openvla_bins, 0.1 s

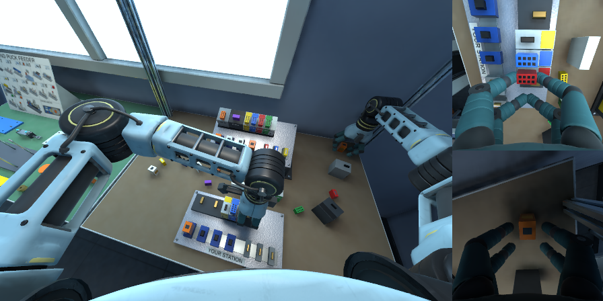R 523 -8 676, 0 62 78, 86 40 -32, 40, tips 18 -28 131, 19 28 131, -19 28 131, -19 -28 131. L 66 181 444, -3 64 77, 26 -74 62, 21, tips 18 17 130, 19 -20 131, -19 -6 126, -19 4 126. Base. Camera 553, 0 -62 -78

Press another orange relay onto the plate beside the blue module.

128 128 128 128 128 128 92 128 128 128 128 128 128 128 128 128 128 128 128 128 127 126 128 128 128 14 128 128 128 128 128 128 128 128 128 128 128 128 128 128 128
